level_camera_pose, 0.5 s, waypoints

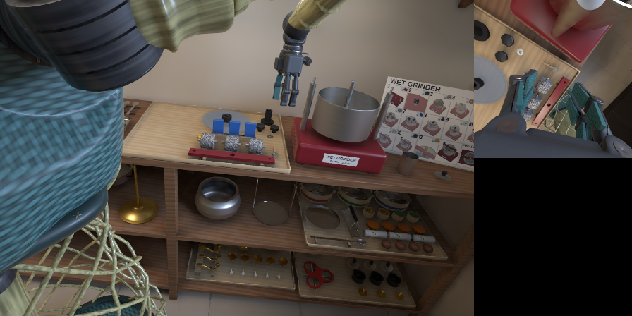R 198 362 971, 0 99 -12, 21 -12 -97, 65. Base. Camera 581, 5 54 84, 100 -10 0
R550590493500599488521488403065 B500500500

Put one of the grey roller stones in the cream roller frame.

R532620488499599485497485401070
